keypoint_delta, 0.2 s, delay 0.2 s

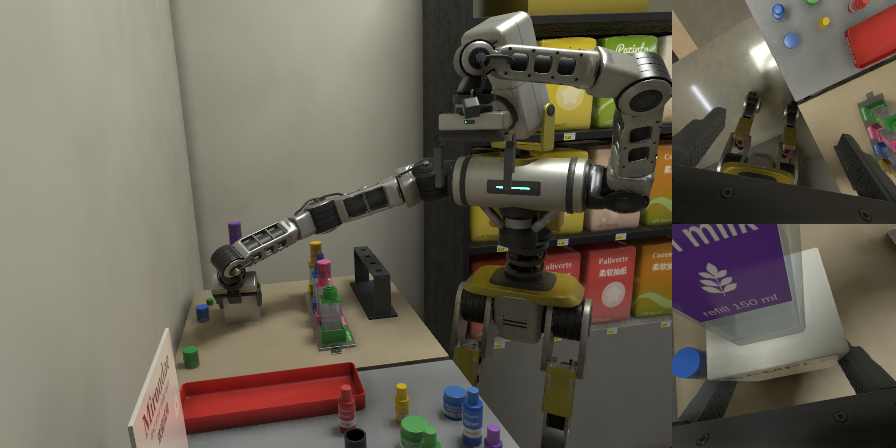R -282 521 1260, -4 77 64, 100 0 6, 90. L 236 159 891, 0 100 0, -86 0 51, 110. Base. Camera 1395, -1 24 97, 100 5 0

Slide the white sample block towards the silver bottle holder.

R532500476508501501496499500 L500500500 B500500500
